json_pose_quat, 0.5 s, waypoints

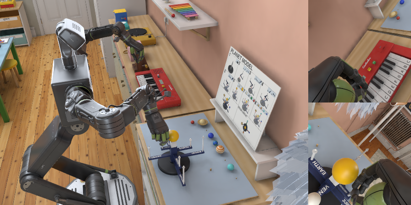R 360 -367 938, 0 0 -100, 25 -97 0, 7, tips 15 35 124, 24 58 126, 6 56 125, -10 43 56, -22 41 51. L 390 312 1015, 0 0 -100, -91 42 0, 0, tips 15 -43 124, 24 -51 125, 5 -51 125, -10 -41 61, -22 -40 55. Base. Camera 134 -1364 1802, 17 82 -54, 97 -23 -5
{"right": {"position": [0.360, -0.367, 0.938], "rotation": [0.002, -0.992, -0.127, 0.001], "gripper": 0.007, "thumb": [0.015, 0.035, 0.124], "index": [0.024, 0.058, 0.126], "middle": [0.006, 0.056, 0.125], "ring": [-0.010, 0.043, 0.056], "little": [-0.022, 0.041, 0.051]}, "left": {"position": [0.390, 0.312, 1.015], "rotation": [0.001, -0.539, 0.842, 0.001], "gripper": 0.000, "thumb": [0.015, -0.043, 0.124], "index": [0.024, -0.051, 0.125], "middle": [0.005, -0.051, 0.125], "ring": [-0.010, -0.041, 0.061], "little": [-0.022, -0.040, 0.055]}, "base": [0.000, 0.000, 0.000]}

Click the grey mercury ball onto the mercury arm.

{"right": {"position": [0.361, -0.367, 0.934], "rotation": [0.002, -0.991, -0.135, 0.001], "gripper": 0.000, "thumb": [0.018, 0.051, 0.118], "index": [0.021, 0.046, 0.121], "middle": [0.005, 0.050, 0.122], "little": [-0.021, 0.041, 0.051]}, "left": {"thumb": [0.015, -0.045, 0.123], "index": [0.024, -0.049, 0.125], "middle": [0.006, -0.049, 0.124], "little": [-0.021, -0.040, 0.054]}}
